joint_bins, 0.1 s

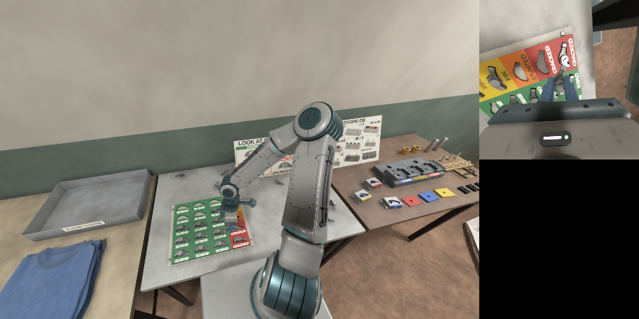R joints 37 48 57 138 -57 40 -12, 334 85 79, -22 5 -97, -96 19 23, 19. Torso joints 571. Base. Camera 4 130 788, 71 -18 -68, -24 -97 0

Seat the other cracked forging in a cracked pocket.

123 124 119 132 106 119 137 0 128 128 128 128
